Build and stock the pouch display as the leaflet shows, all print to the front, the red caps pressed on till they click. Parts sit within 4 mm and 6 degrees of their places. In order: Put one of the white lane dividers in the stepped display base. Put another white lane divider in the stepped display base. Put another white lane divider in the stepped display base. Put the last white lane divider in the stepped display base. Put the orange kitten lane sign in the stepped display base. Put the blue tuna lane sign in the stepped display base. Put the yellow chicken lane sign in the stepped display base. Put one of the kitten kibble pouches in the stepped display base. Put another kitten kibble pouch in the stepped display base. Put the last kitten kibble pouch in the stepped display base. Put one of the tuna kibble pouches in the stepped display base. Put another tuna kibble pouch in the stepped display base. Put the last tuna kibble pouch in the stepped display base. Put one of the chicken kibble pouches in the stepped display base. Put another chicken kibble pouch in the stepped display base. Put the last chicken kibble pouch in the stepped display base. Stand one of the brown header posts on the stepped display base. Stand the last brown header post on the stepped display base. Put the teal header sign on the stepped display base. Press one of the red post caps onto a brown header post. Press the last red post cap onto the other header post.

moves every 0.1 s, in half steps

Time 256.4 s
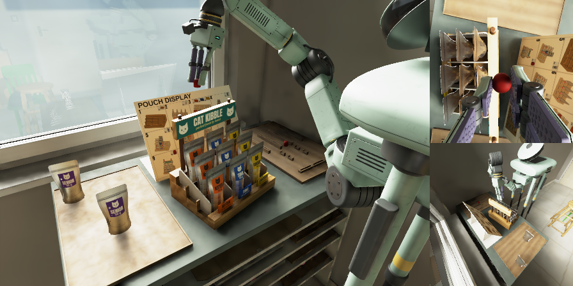C528 R487553443478597487430494571020e572548452

R437532420497498498500e449508492
R454556441495498496500
R472570464495498494500
R489562485495500494500
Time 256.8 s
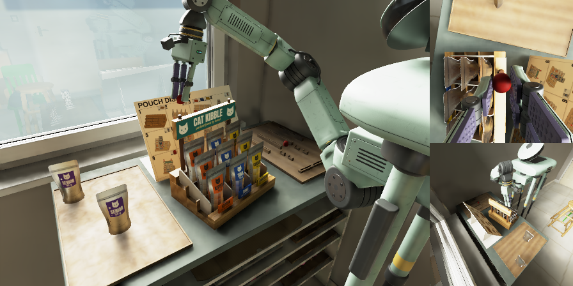C528 R477561431481597485429497571020e564551452

R496542495
R500518500
hold
hold
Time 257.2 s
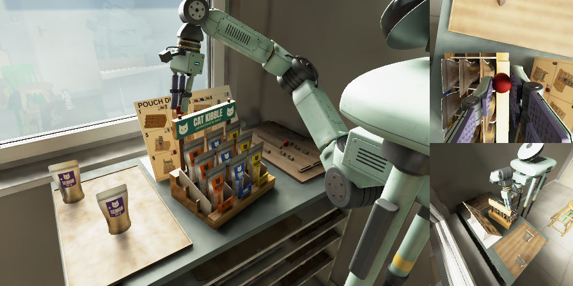C528 R476568429483597483429500571020e564554453

R500500500
hold
R499502502
R496502505
R498506503
R499510502
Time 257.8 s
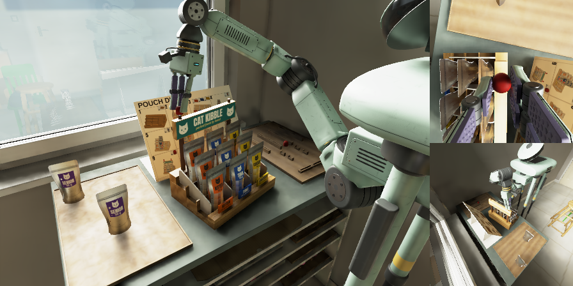C528 R476569430483597483429500571020e564554454

R500512500
R500512500
R500512500
R500512500
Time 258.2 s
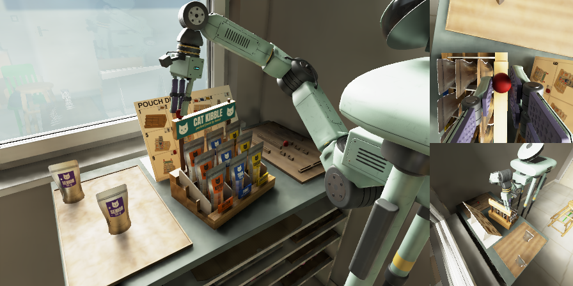C528 R476572430483597483429500571020e564556455

R500512500
R500510500
R500504500
R499502502
